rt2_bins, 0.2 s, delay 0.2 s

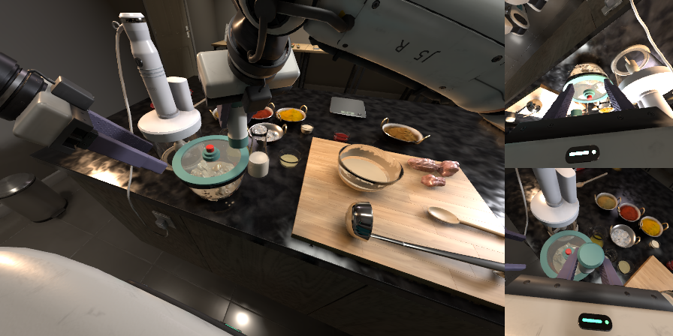R 455 180 225, 48 42 -77, 67 -74 1, 43. L 327 316 181, 47 -26 -84, 48 88 0, 75. Base. Head 20 44. Camera 147 28 404, 68 25 -69, 34 -94 0

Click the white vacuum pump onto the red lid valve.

0 125 148 123 127 128 134 188 128 128 128 128 128 128 106 128 128 128 128 128
